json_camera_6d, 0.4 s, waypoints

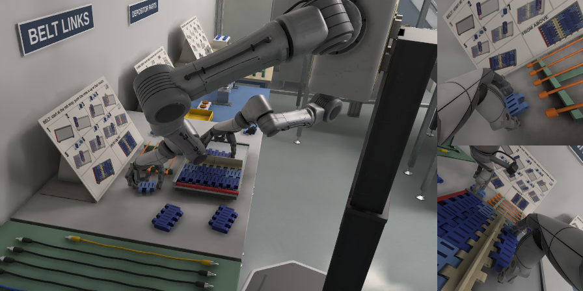R -2 27 1338, -14 84 53, -97 -22 9, 95, tips 10 -3 134, 26 109 136, 7 108 135, -11 47 60. L -238 128 1207, -10 87 48, 99 6 9, 60, tips 12 -12 134, 25 -89 135, 7 -90 136, -11 -44 71. Base. Camera 729, 6 -87 -48
{"right": {"position": [-0.002, 0.027, 1.338], "rotation": [-0.192, 0.500, -0.845, -0.971, -0.223, 0.089], "gripper": 0.095, "thumb": [0.010, -0.003, 0.134], "index": [0.026, 0.109, 0.136], "middle": [0.007, 0.108, 0.135], "ring": [-0.011, 0.047, 0.060]}, "left": {"position": [-0.238, 0.128, 1.207], "rotation": [-0.052, -0.486, 0.872, 0.994, 0.062, 0.094], "gripper": 0.060, "thumb": [0.012, -0.012, 0.134], "index": [0.025, -0.089, 0.135], "middle": [0.007, -0.090, 0.136], "ring": [-0.011, -0.044, 0.071]}, "base": [0.000, 0.000, 0.000]}

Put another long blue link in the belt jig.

{"right": {"position": [-0.001, 0.030, 1.339], "rotation": [-0.193, 0.499, -0.845, -0.965, -0.252, 0.071], "gripper": 0.081, "thumb": [0.009, 0.009, 0.135], "index": [0.026, 0.103, 0.137], "middle": [0.007, 0.102, 0.135], "ring": [-0.011, 0.047, 0.060]}, "left": {"position": [-0.237, 0.128, 1.207], "rotation": [-0.052, -0.487, 0.872, 0.994, 0.062, 0.094], "gripper": 0.060, "thumb": [0.013, -0.012, 0.134], "index": [0.025, -0.089, 0.135], "middle": [0.007, -0.090, 0.136], "ring": [-0.011, -0.043, 0.071]}, "base": [0.000, 0.000, 0.000]}
